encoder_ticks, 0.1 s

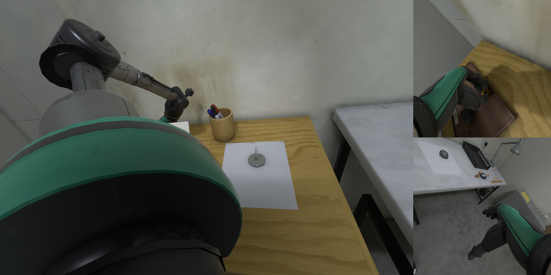R joints 52 121 -19 133 104 -58 33, 409 -331 265, 0 0 -100, 100 0 0, 96, tips 15 -12 123, 21 106 124, 4 106 125, -13 107 122, -28 104 102. L joints 27 116 -70 84 86 -56 118, 166 774 12, 0 0 -100, 67 -75 0, 8, tips 15 -36 123, 24 -59 125, 6 -59 124, -10 -40 59, -21 -40 53. Torso joints 173. Base. Head 67 32. Camera 129 82 462, 20 78 -59, 90 -39 -20
2636,3428,1831,3565,3236,1390,2425,96,15,-12,123,21,106,124,4,106,125,-13,107,122,-28,104,102,2357,3364,1252,3002,3028,1408,3396,8,15,-36,123,24,-59,125,6,-59,124,-10,-40,59,-21,-40,53,173,0,0,2048,2814,2413

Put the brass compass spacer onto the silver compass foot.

2636,3428,1831,3565,3236,1390,2425,96,15,-12,123,21,106,124,4,106,125,-13,107,122,-28,104,102,2360,3372,1253,3007,3032,1404,3391,0,17,-49,119,22,-51,123,6,-53,121,-10,-41,58,-21,-40,53,173,0,0,2048,2814,2413
